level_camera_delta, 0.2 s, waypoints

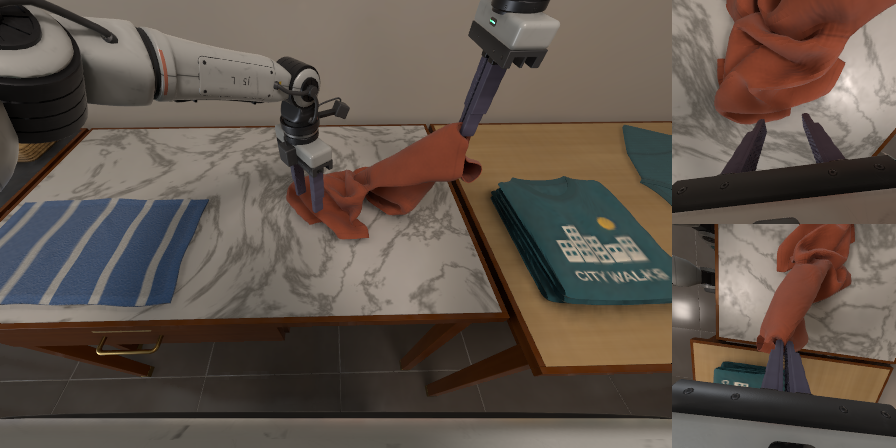R 233 254 419, 1 100 -1, -2 1 100, 4. L -64 440 424, 0 100 0, 62 0 -79, 60. Base. Head 0 52. Camera 683, 0 79 62, 100 0 0

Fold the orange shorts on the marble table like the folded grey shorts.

R500500500500500500498 L500500500500499500500 B500500500 E500499
